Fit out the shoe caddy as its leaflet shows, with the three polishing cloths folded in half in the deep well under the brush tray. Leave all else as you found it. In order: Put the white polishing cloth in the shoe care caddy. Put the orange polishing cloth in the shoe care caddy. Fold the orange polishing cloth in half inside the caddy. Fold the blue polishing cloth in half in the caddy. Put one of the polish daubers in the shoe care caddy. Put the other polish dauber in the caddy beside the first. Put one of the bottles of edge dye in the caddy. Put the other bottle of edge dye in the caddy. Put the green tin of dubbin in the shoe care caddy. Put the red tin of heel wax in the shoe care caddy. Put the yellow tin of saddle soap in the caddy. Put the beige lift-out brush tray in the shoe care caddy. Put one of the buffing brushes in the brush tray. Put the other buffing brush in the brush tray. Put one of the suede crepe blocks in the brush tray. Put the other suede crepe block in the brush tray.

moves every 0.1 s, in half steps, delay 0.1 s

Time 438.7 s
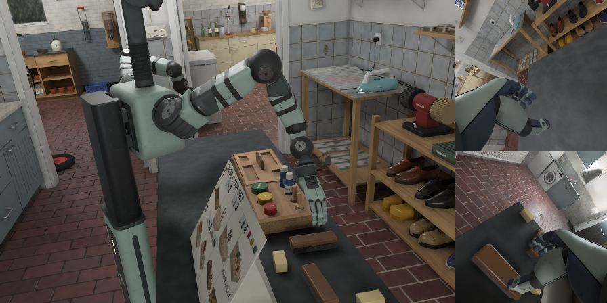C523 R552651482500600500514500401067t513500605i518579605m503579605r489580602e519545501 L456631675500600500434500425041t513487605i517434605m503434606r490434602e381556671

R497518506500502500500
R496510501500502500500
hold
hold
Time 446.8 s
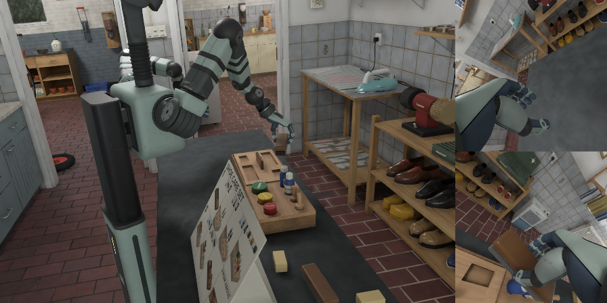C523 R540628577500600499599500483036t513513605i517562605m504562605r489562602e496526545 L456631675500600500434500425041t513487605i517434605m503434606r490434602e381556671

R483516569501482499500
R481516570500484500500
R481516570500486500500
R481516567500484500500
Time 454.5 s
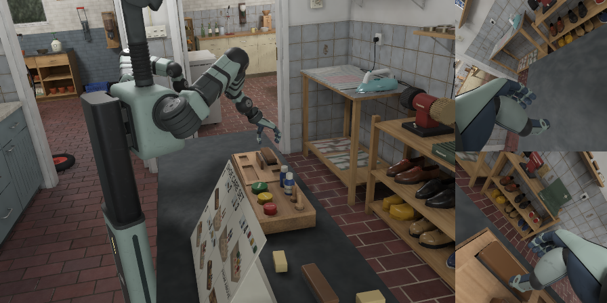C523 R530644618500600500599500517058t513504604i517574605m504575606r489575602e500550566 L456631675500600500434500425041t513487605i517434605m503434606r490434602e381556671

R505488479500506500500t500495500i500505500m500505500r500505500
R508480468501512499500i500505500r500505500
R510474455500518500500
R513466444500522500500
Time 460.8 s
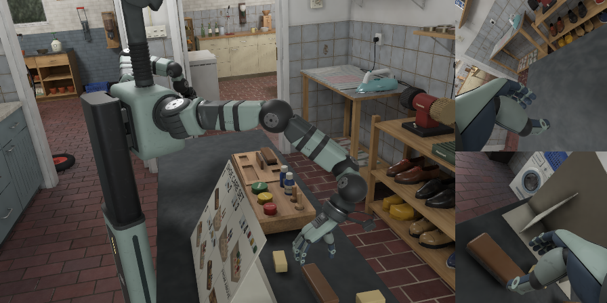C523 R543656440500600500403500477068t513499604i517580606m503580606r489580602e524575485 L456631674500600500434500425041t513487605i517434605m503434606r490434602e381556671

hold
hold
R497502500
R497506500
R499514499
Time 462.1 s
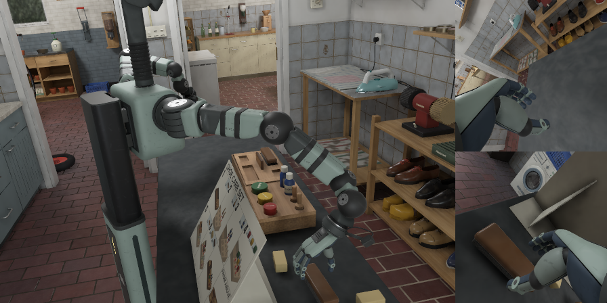C523 R543668440500600500403500477068t513499604i517580606m503580606r489580602e524584485 L456631674500600500434500425041t513487605i517434605m503434606r490434602e381556671

R497518500
R497512500
R497506500
hold
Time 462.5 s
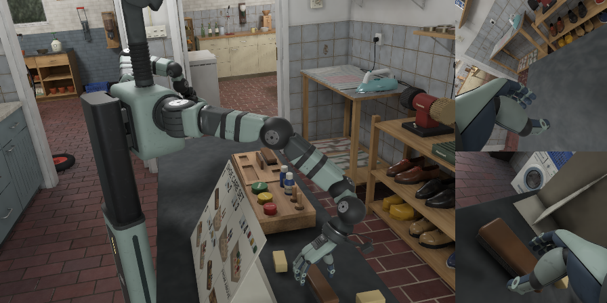C523 R543672440500600500403500477068t513499604i517580606m503580606r489580602e524587485 L456631674500600500434500425041t513487605i517434605m503434606r490434602e381556671

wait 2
Rt500504500i500497500m500497500r500497500
Rt500505500i500496500m500496500r500496500
Rt500505500i500496500m500496500r500496500
Rt499505500i500496500m500495500r500496500
Rt499505500i500496500m500495500r500496500
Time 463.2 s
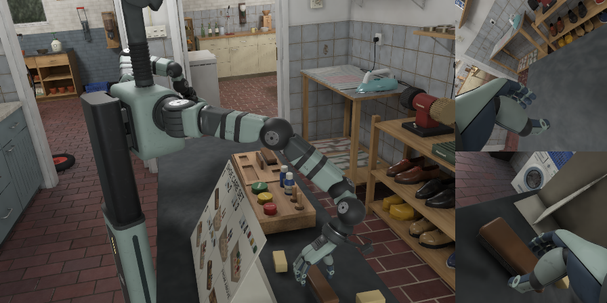C523 R543673440500600500403500477062t513502604i517577605m503577606r489577602e524588485 L456631674500600500434500425041t513487605i517434605m503434606r490434602e381556671

Rt500505500i500496500m500495500r500496500
Rt500505500i500496500m500495500r500495500
Rt500504500i500496500m500495500r500495500
Rt500504500i500496500m500495500r500495500
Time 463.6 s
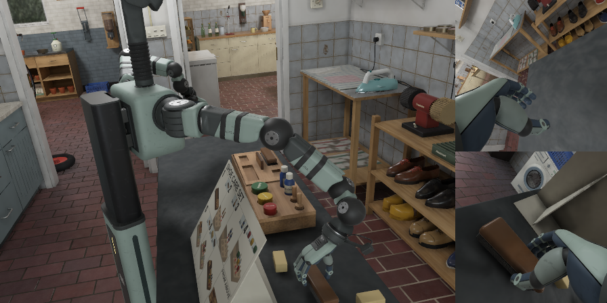C523 R543673440500600500403500477050t513508604i517572605m504571606r489572602e524588485 L456631674500600500434500425041t513487605i517434605m503434606r490434602e381556671

Rt500504500i500495500m500495500r500495500
Rt500504500i500495500m500494500r500495500
Rt500499500i500495500m500494500r500495500
Ri500495500m500499500r500495500
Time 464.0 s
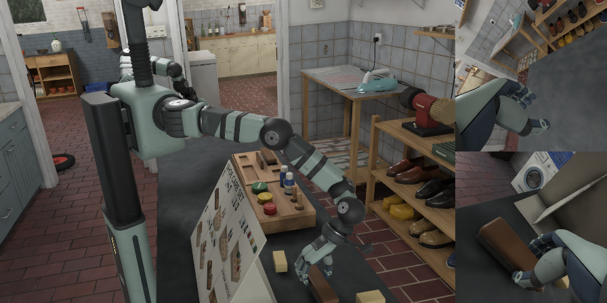C523 R543673440500600500403500477041t513512604i517566605m504565606r489566602e524588485 L456631674500600500434500425041t513487605i517434605m503434606r490434602e381556671

Ri500495500r500494500
Ri500494500r500494500
Rt500506499i500498499m500497499r500497500
Rt501516498i500495498m500494498
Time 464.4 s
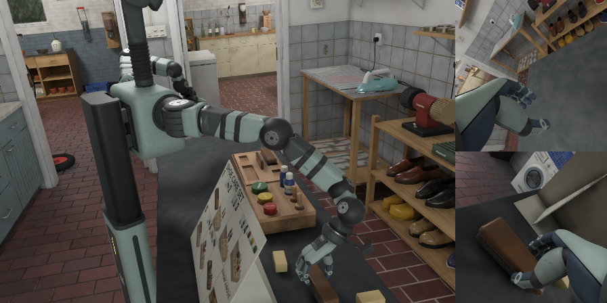C523 R543673440500600500403500477041t513509605i517561606m504564606r489560603e524588485 L456631674500600500434500425041t513487605i517434605m503434606r490434602e381556671

Rt501524496i500491498m500492498r500497499
Rt501524496i500489498
Ri500488498m500493499
Ri500487497m500493498r501496499
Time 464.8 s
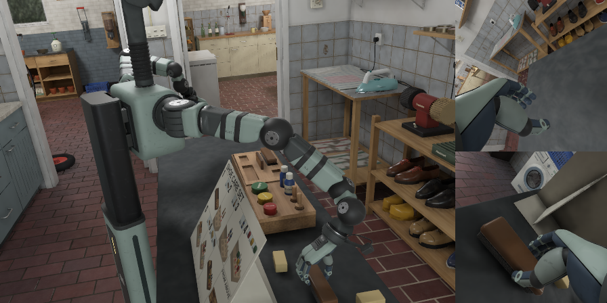C523 R543673440500600500403500477037t514512604i517562605m503561605r489560603e524588485 L456631674500600500434500425041t513487605i517434605m503434606r490434602e381556671

hold
Rt500523495
R499496501
R499492501
R499482501
R497472500
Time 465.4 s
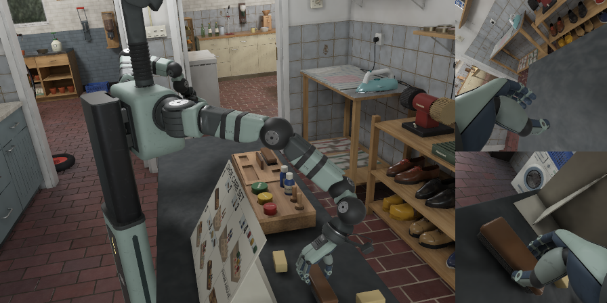C523 R543672440500600500403500477037t514512605i518561605m503561605r490560602e524587485 L456631674500600500434500425041t513487605i517434605m503434606r490434602e381556671

R497464500
R497458500
R500454503
R500450503
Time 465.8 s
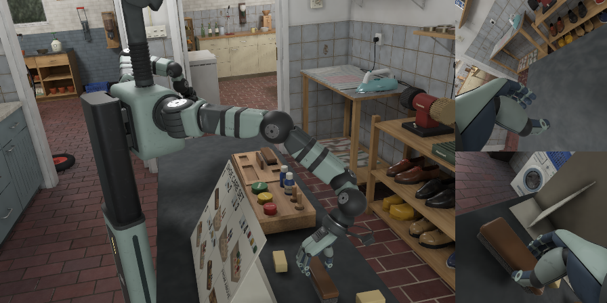C523 R543666440500600500403500477037t514512605i518561605m503561605r490560602e524582485 L456631674500600500434500425041t513487605i517434605m503434606r490434602e381556671

R501448507500498500500t499523495
R503448511500494500500
R504444516500490500500
R505440520500488500500
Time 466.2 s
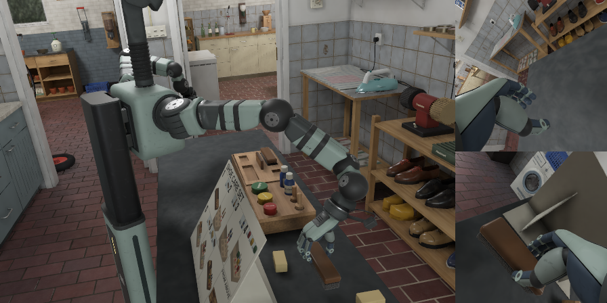C523 R544656441500600500403500476037t513512605i518561605m503561605r490560602e524573486 L456631674500600500434500425041t513487605i517434605m503434606r490434602e381556671

R505442526500484500500
R506446533500480500500
R508454537500476500500
R507464543500472500500
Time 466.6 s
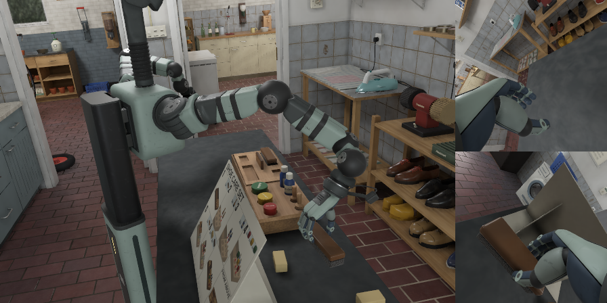C523 R546643446500600501406500465037t513512605i518561605m503561605r490560602e523561490 L456631674500600500434500425041t513487605i517434605m503434606r490434602e381556671

R507470548500470500500
R509474553500468500500
R507476554500466500500
R507476554500466500500
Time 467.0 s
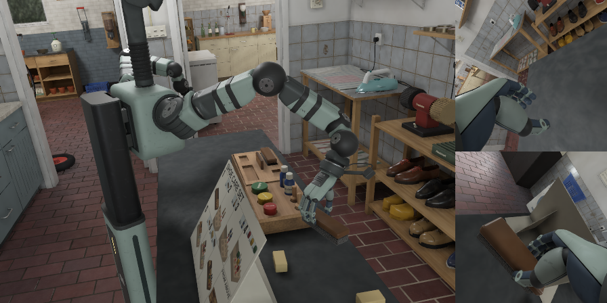C523 R548635457500600500417500444037t513512605i518561605m503561605r490560602e520551494 L456631674500600500434500425041t513487605i517434605m503434606r490434602e381556671

R507478554500468500500
R506478552500468500500
R504480554500466500500
R501484554500466500500
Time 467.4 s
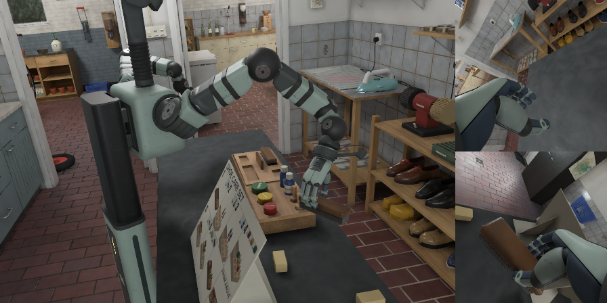C523 R550631469500600500434500424037t513512605i518561605m503561605r490560602e517542499 L456631675500600500434500425041t513487605i517434605m503434606r490434602e381556671

R499488554501466499500
R497490555501466499500t498523495i500488497
R494494555500468500500
R493496556500468500500
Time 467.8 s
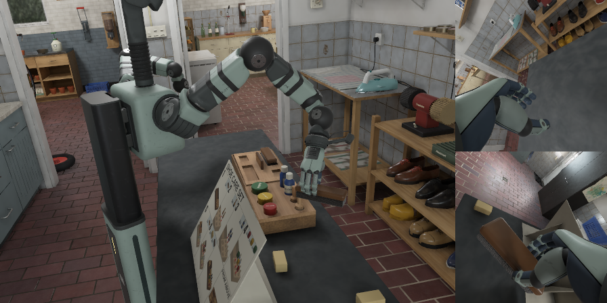C523 R550628480500600500454500411036t513512605i518561605m503561605r490560602e514536504 L456631675500600500434500425041t513487605i517434605m503434606r490434602e381556671

R493496556500466500500
R492496555500466500500
R492496555501468501500
R493496556503468500500
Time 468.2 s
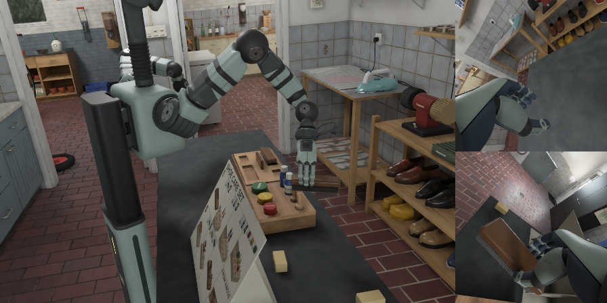C523 R549628492500600500478500403036t512512605i518561605m503561605r490561602e511532509 L456631675500600500434500425041t513487605i517434605m503434606r490434602e381556671

R494496555501466499500
R493496554500466500500
R492496555500466500500
R493496556500466500500
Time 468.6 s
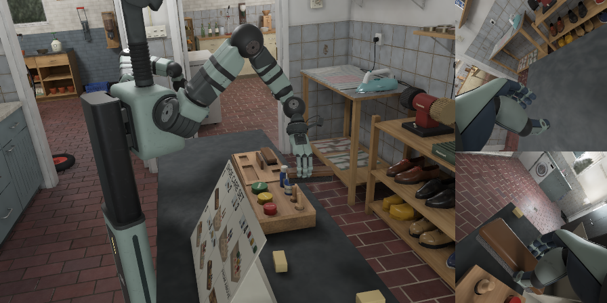C523 R548627506500600500506500400036t512512605i518561605m503561605r490561602e508528515 L456631675500600500434500425041t513487605i517434605m503434606r490434602e381556671

R494496555500466500500
R493496554503468500500t501523495m501493498
R493496554503468500500
R490496554500466500500
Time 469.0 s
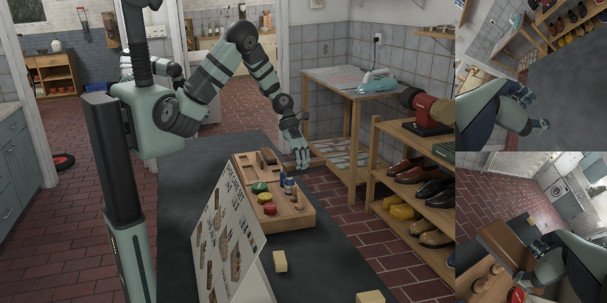C523 R546626519500600500532500405036t512512605i518561605m503561605r490561602e506526521 L456631675500600500434500425041t513487605i517434605m503434606r490434602e381556671

R487498553500466500500
R483498552500466500500
R477500552501466499500
R473502550501466499500
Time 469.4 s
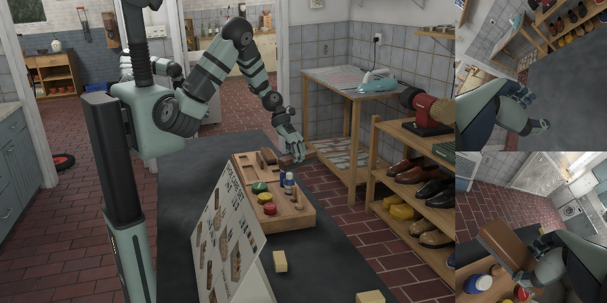C523 R544626531500600500555500416037t513512605i518561605m504561605r490561602e502524527 L456631675500600500434500425041t513487605i517434605m503434606r490434602e381556671

R470504550500466500500
R469504549501468501500
R469504549501468501500
R469502549500466500500
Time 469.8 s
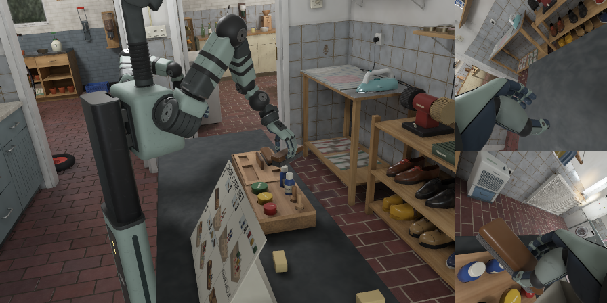C523 R537627543500600500574500433037t513512605i518561605m504561605r490561602e498523532 L456631675500600500434500425041t513487605i517434605m503434606r490434602e381556671

R469504549500466500500
R469504549501466499500
R469504549501466499500
R470502550501468501500
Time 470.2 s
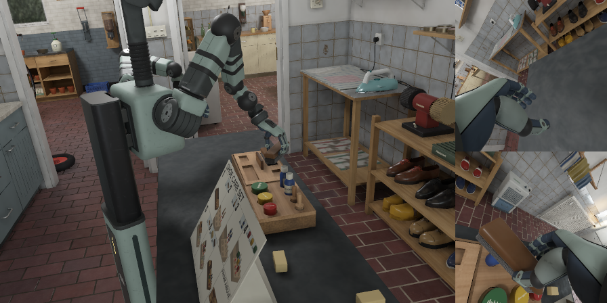C523 R531628554500600500589500455037t513512605i518561605m504561605r490561602e494522538 L456631675500600500434500425041t513487605i517434605m503434606r490434602e381556671

R469502549501468501500
R470504547500466500500
R469508546500466500500
R466512543501468501500
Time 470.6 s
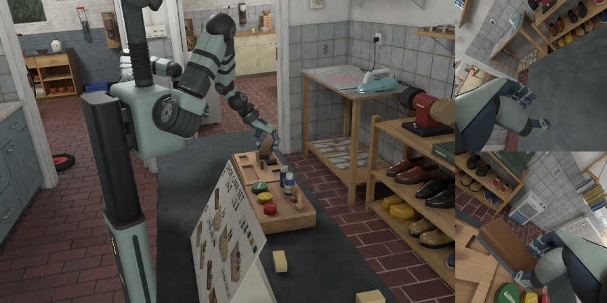C523 R524629566500600500598500479037t513512605i518561605m504561605r490561602e490522543 L456631675500600500434500425041t513487605i517434605m503434606r490434602e381556671

R464520540503470500500
R459528536501472499500e498520538
R460532530500476500500t502523495
R461534526501478501500
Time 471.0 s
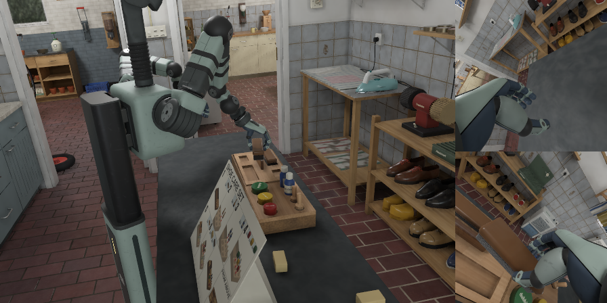C523 R516633575500600500600500502037t513512605i518561605m504561605r490561602e488524550 L456631675500600500434500425041t513487605i517434605m503434606r490434602e381556671

R470534520501482501500
R478534512500488500500
R489534505500494500500e511534531
R497532500e528538521
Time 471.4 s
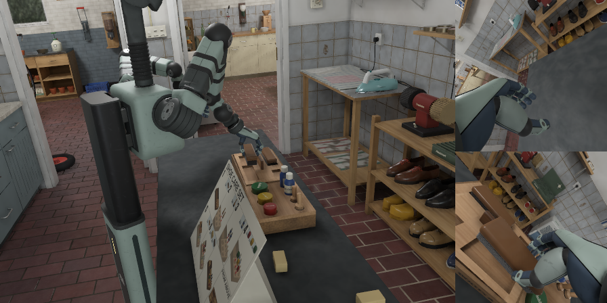C523 R509641580500600500599500516037t514512605i518561605m504561605r490560602e488530558 L456631675500600500434500425041t513487605i517434605m503434606r490434602e381556671

R501530499e535538514
R501526499e529536511
R500520497e521528508
R499512496e518522502
